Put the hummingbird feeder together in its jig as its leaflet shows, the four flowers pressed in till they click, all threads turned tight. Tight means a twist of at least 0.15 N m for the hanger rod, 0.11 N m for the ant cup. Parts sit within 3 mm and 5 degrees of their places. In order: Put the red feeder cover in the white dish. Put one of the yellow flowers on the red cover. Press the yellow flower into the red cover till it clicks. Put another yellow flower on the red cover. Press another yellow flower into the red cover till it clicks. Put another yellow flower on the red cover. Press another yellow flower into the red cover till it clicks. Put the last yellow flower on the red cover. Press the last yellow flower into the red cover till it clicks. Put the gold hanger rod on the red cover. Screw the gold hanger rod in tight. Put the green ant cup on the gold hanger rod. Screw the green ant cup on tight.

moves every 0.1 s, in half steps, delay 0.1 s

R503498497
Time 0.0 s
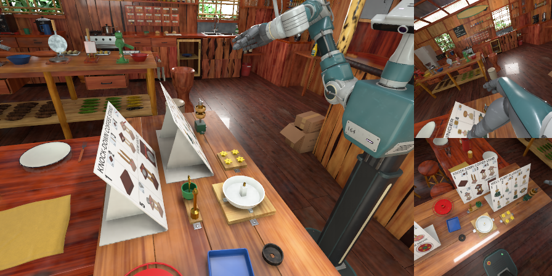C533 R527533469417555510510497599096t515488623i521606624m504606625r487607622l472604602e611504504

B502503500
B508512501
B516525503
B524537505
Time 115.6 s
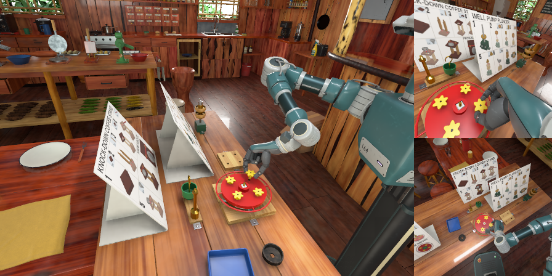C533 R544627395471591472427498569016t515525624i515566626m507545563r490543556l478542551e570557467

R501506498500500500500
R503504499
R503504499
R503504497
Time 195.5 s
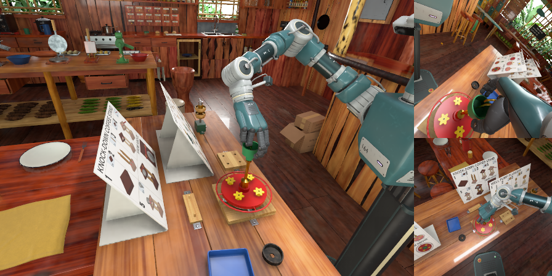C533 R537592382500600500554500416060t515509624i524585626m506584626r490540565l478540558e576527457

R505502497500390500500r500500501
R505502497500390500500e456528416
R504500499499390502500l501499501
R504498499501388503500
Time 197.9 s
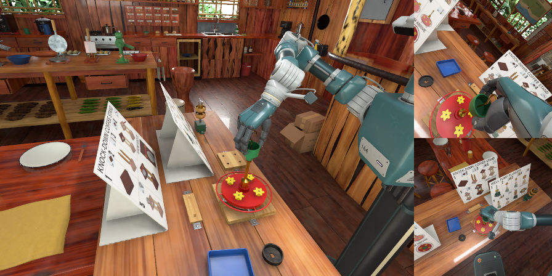C533 R537592383500600500420500439051t516514624i524579626m506579626r490540566l479539560e584536476

R503500497t499504500i500495500
Rt500501500i500499500m500498499
Rt501507499i499496499m500494498r500500499l500500498
Rt502514498i499493499m500491498r500500497
Rt502517497i499491499m500491498l501500497
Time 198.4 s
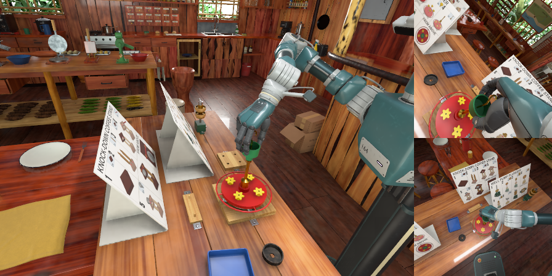C533 R537592383500600500421500438047t515515624i524577625m506578625r490540565l479539559e584536476

R503500499r500500497
Rt501518497i499491498m500490498r500500497l501501497
Rt501517497r500500497
Rr500500497l500500498
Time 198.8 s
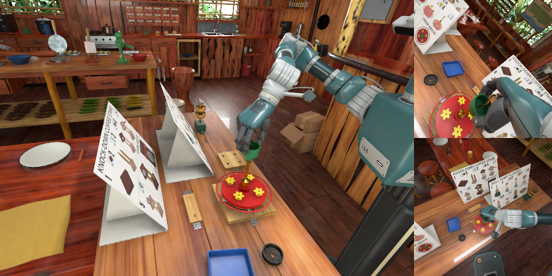C533 R537592383500600500421500438046t515516624i524576625m507578625r490540562l479539556e584536476

Ri499491499r500500497l500500498
R503500499501514498500
R503500499501548498500r500501498l500501498
R503502497501578498500
R502502494501598498500
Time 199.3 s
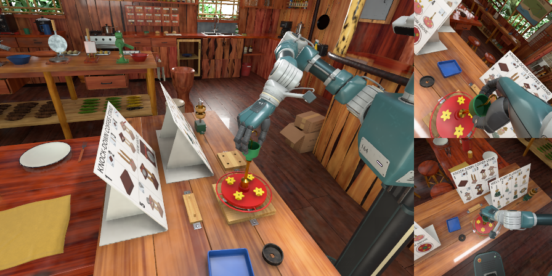C533 R537592383501600500413500451046t515516624i524576625m507577625r490540558l479540553e583533474

R502502494503606499500t502517497m499490498r499501499l500501499e475442405
R503502497503610499500
R503504497503612499500
R503504497501610498500r500501499l500501499
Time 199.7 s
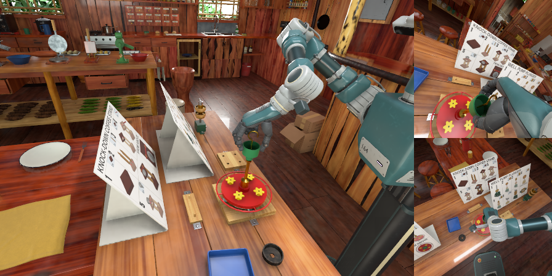C533 R536592383500600499406500535045t515516624i524576625m506577625r490541557l478541552e577521450

R503504497501610496500e478490402
R505504497501610496500
R506504496501610496500
R506504496501610496500
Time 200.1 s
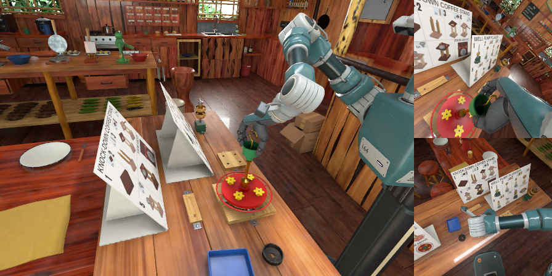C533 R536592383499600500453500588045t516516624i524576625m506577625r490542556l478542551e574520436

R503504497499610496500
R503504497499610497500e482526466
R505504497499610497500
R506504496499610497500
